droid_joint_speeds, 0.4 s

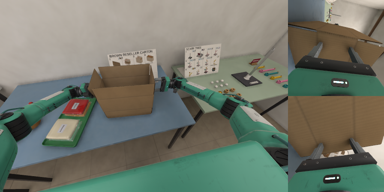R joints 51 41 -67 63 -16 67 -18, 678 -188 165, 8 100 0, 0 0 100, 90. L joints 66 31 -94 44 2 82 -26, 708 174 163, -8 -100 1, 0 1 100, 90. Torso joints 671. Base. Head -11 49. Camera 134 -16 699, 64 -13 -75, -20 -98 0

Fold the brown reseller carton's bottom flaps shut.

[0.21, 0.31, -0.06, 0.37, 0.09, -0.11, 0.38, 0.18, 0.11, 0.15, 0.02, 0.15, -0.02, 0.00, 0.13, 0.18, -0.002, 0.000, 0.000, 0.000, 0.00, 0.00]
